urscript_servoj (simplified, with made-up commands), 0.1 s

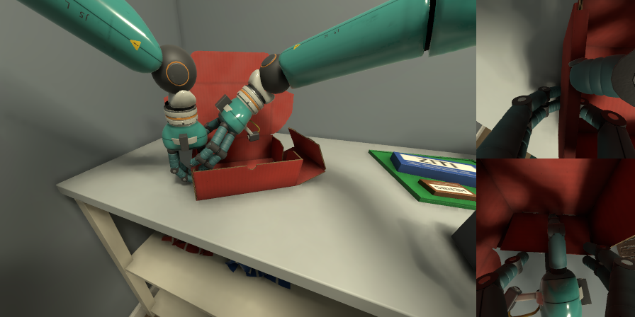R joints 88 27 -86 55 -38 55 4, 528 93 911, -16 73 -67, -95 -29 -9, 84, tips 0 -51 146, 12 50 146, -12 50 146. L joints 103 37 -114 82 -81 52 -14, 531 117 842, 14 5 -99, 22 -98 -1, 3, tips 0 22 142, 12 2 144, -12 2 143. Torso joints 484. Base. Head 0 28. Camera 197 0 1068, 88 0 -47, 0 -100 0
right: servoj([1.5323, 0.4635, -1.5007, 0.9612, -0.6631, 0.9520, 0.0716])
right: rq_move(85)
right: set_thumb([0.000, -0.051, 0.146])
right: set_index([0.012, 0.050, 0.146])
right: set_middle([-0.012, 0.050, 0.146])
left: servoj([1.8034, 0.6464, -1.9952, 1.4331, -1.4181, 0.9148, -0.2519])
left: rq_move(250)
left: set_thumb([0.000, 0.022, 0.142])
left: set_index([0.012, 0.002, 0.144])
left: set_middle([-0.012, 0.002, 0.143])
set_torso([0.484])
set_base([0.000, 0.000, 0.0000])
set_head([0.0017, 0.4876])

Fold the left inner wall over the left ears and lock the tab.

right: servoj([1.5220, 0.4523, -1.5018, 0.9437, -0.6733, 0.9443, 0.0531])
right: rq_move(84)
right: set_thumb([0.000, -0.051, 0.145])
left: servoj([1.7914, 0.6337, -2.0027, 1.4174, -1.4200, 0.9165, -0.2576])
left: rq_move(255)
left: set_thumb([0.000, -0.006, 0.130])
left: set_index([0.012, 0.023, 0.131])
left: set_middle([-0.012, 0.020, 0.132])
set_torso([0.482])
set_base([0.000, 0.000, 0.0001])
